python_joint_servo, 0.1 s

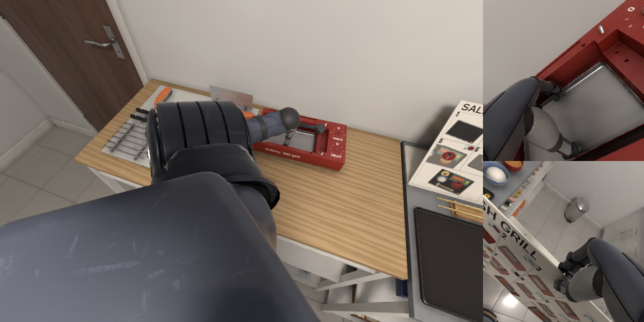R joints -4 124 7 125 94 -68 85, 416 -376 384, -16 14 -98, 73 -65 -21, 0, tips 15 39 125, 22 54 125, 5 50 127, -13 48 122, -27 50 109. L joints -12 38 11 97 9 -68 57, 416 546 32, 0 0 -100, -57 -82 -1, 79, tips 15 -3 125, 24 -98 126, 6 -96 126, -10 -40 66, -22 -39 59. Torso joints 845. Base. Head 73 56. Camera 71 67 694, 17 53 -83, 95 -30 0
right.servo_j([-0.072, 2.169, 0.119, 2.187, 1.632, -1.191, 1.479])
right.gripper.move(0.000)
right.move_thumb(0.015, 0.039, 0.125)
right.move_index(0.022, 0.054, 0.125)
right.move_middle(0.005, 0.050, 0.127)
right.move_ring(-0.013, 0.048, 0.122)
right.move_little(-0.027, 0.050, 0.109)
left.servo_j([-0.213, 0.663, 0.200, 1.692, 0.154, -1.179, 0.988])
left.gripper.move(0.079)
left.move_thumb(0.015, -0.003, 0.125)
left.move_index(0.024, -0.098, 0.126)
left.move_middle(0.006, -0.096, 0.126)
left.move_ring(-0.010, -0.040, 0.066)
left.move_little(-0.022, -0.039, 0.059)
torso.move(0.845)
base.move(0.000, 0.000, 0.000)
head.move(1.266, 0.978)

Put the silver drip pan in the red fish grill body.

right.servo_j([-0.075, 2.172, 0.124, 2.185, 1.636, -1.192, 1.479])
right.move_thumb(0.015, 0.053, 0.119)
right.move_index(0.020, 0.046, 0.122)
right.move_middle(0.005, 0.045, 0.124)
right.move_ring(-0.012, 0.047, 0.121)
right.move_little(-0.027, 0.049, 0.109)
left.servo_j([-0.213, 0.665, 0.200, 1.683, 0.162, -1.173, 0.984])
left.gripper.move(0.096)
left.move_thumb(0.018, 0.022, 0.118)
left.move_index(0.024, -0.112, 0.121)
left.move_middle(0.006, -0.118, 0.122)
head.move(1.265, 0.978)
